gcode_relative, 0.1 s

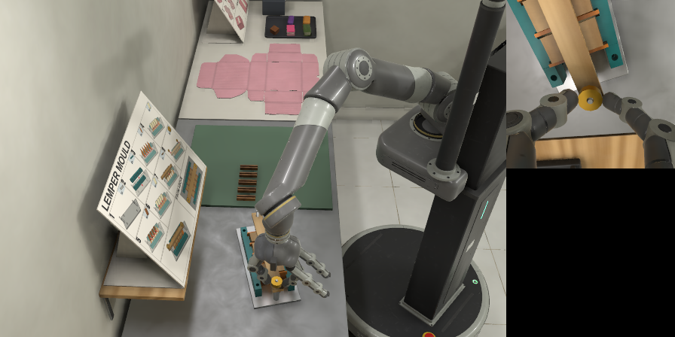R 90 673 98, 0 0 -100, -84 -55 0, 27, tips 0 -27 176, 30 123 158, 0 24 178, -30 125 157. Base. Camera -471 1307 1269, 52 -52 -68, -72 -70 -2

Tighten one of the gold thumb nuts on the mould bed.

G91 G1 X0.0 Y0.0 Z0.0 A0.0 B0.0 C-10.8 S9.8
M100 (thumb) 0.0 2.8 -0.9
M100 (index) 0.0 -2.8 1.2
M100 (middle) 0.0 -4.0 -1.9
M100 (ring) 0.0 -2.4 2.6
